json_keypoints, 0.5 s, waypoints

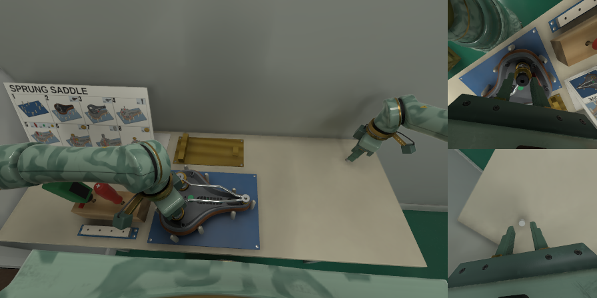R 517 -430 38, 0 2 -100, -82 58 1, 33. L 269 147 125, -1 0 -100, 69 73 -1, 34. Base. Camera 123 4 616, 56 4 -83, 6 -100 0
{"right": {"points": [517.4, -431.4, 157.8, 538.9, -444.7, 37.6, 495.8, -414.4, 38.1]}, "left": {"points": [270.2, 148.0, 245.0, 287.6, 167.1, 124.7, 250.3, 127.7, 125.3]}, "base": [0.0, 0.0, 0.000]}

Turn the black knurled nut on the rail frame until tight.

{"right": {"points": [517.3, -431.4, 157.6, 538.8, -444.7, 37.4, 495.7, -414.4, 37.9]}, "left": {"points": [270.3, 147.5, 244.9, 259.3, 172.6, 124.9, 278.2, 121.8, 124.8]}}
